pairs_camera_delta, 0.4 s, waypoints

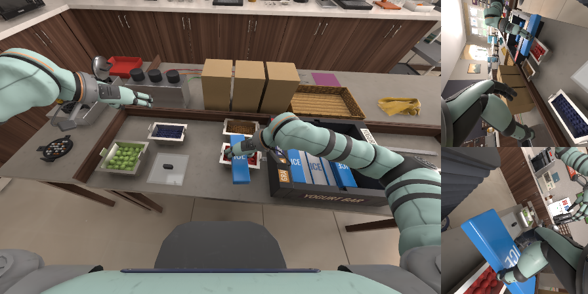R 64 34 517, -1 32 95, -100 2 -1, 49, tips 13 7 105, 17 69 106, 4 69 106. L -254 -124 441, -12 -1 99, -98 18 -12, 66, tips 13 0 104, 20 -78 105, 5 -79 106. Base. Head 0 50. Camera 607, 0 -56 -83

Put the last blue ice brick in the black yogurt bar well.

R: position x=+2 y=+0 z=-1 rotation rx=+0.0 ry=-0.1 rz=+0.0 grip=-15 thumb thumb_x=+1 thumb_y=+29 thumb_z=-5 index index_x=-1 index_y=-18 index_z=-3 middle middle_x=+0 middle_y=-11 middle_z=-2 | L: position x=+2 y=+0 z=-1 rotation rx=+0.0 ry=-0.1 rz=+0.1 grip=-1 thumb thumb_x=+0 thumb_y=+0 thumb_z=+0 middle middle_x=+0 middle_y=+0 middle_z=+0 | base forward=-13 left=-120 turn_left=+4.2 | head pan=-0.1 tilt=-0.1
